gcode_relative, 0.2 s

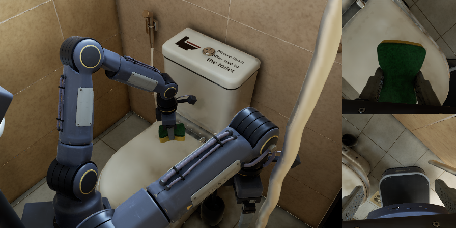R 475 18 963, 0 0 -100, 0 -100 0, 110. L 357 481 674, 8 0 -100, -3 -100 0, 45. Camera 306 -382 1662, 4 69 -72, 100 -7 -2

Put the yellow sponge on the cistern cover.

T2 G91 G1 X12.1 Y4.9 Z45.8 A-0.1 B-1.8 C5.5 S43.3
